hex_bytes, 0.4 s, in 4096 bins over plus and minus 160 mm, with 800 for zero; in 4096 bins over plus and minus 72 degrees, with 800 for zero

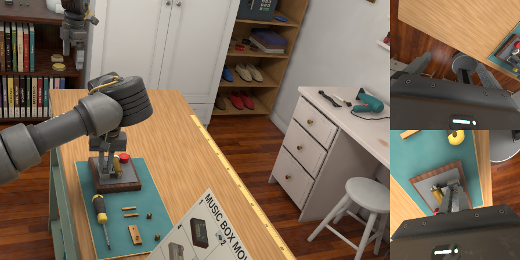R -127 832 1083, 0 100 0, -96 0 -26, 15. L -321 632 1413, 0 100 0, 59 0 -81, 110. Base. Camera 910, 10 51 86, 98 -20 0

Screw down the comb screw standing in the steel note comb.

8017FD7FB7FF7FB24ADD7800800800800800800000800800800
